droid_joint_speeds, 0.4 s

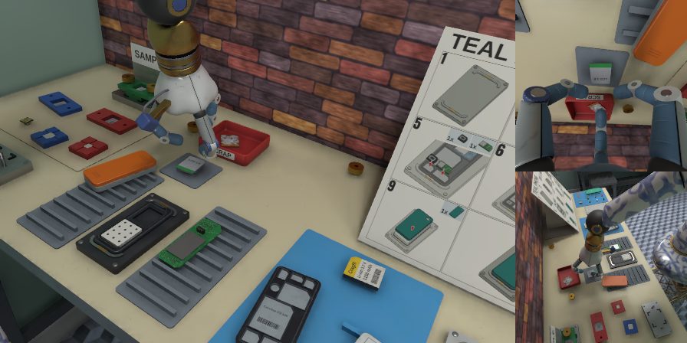R joints -32 32 -38 101 32 42 -88, 586 37 44, 26 4 -97, 38 92 14, 40, tips 0 -29 133, 24 14 132, -24 14 133. Torso joints 414. Base. Camera 127 -359 407, 71 42 -57, 55 -83 7

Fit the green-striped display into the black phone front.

[0.03, 0.03, 0.05, 0.04, 0.04, -0.08, -0.04, 0.72, 0.000, 0.000, 0.000, 0.000, 0.000, 0.000, 0.000, 0.000, 0.000, 0.000, 0.000, 0.000, 0.000]
